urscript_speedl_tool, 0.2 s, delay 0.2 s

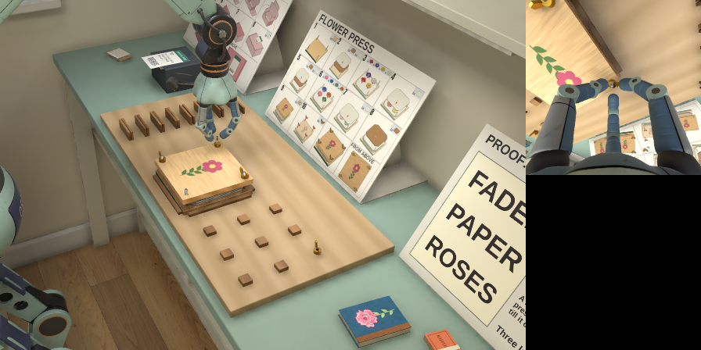R -85 737 1164, -1 100 1, 56 0 83, 19, tips 0 -17 147, 16 9 146, -15 9 147. Base. Camera 1632, 2 59 81, 100 -3 0

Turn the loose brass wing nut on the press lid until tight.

speedl(in_tool([0.005, -0.009, -0.001, -0.02, 0.00, -2.15]), a=5)
rq_move(221)
set_thumb([0.000, 0.000, 0.000])
set_index([0.000, 0.000, 0.000])
set_middle([0.000, 0.000, 0.000])
set_base([0.000, 0.000, 0.00])
